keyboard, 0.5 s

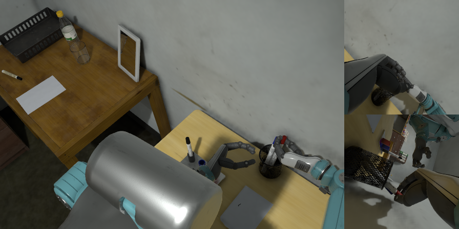R 221 969 608, -13 22 97, -96 -28 -6, 9, tips 15 34 124, 21 59 125, 4 58 126. L 101 907 528, 99 0 -10, -10 0 -99, 24, tips 15 -27 124, 21 -66 125, 4 -67 126. Base. Camera 1836, -12 78 62, 99 16 0

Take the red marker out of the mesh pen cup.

R> a18 r67 s14 i4 e12 l9 x9
